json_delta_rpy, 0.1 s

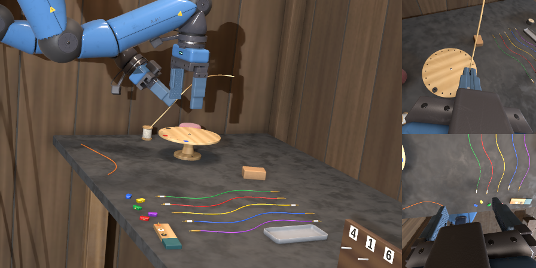R 550 -235 231, 0 0 -100, 0 -100 0, 94. L 652 30 168, 59 -55 -58, -68 -73 0, 2. Camera -210 -1586 533, 50 83 -24, 87 -49 11

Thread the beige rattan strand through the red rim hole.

{"left": {"position": {"x": 6.0, "y": -7.0, "z": 1.2}, "rotation": {"roll": -1.5, "pitch": -1.6, "yaw": 0.0}, "grip": 0.00}}
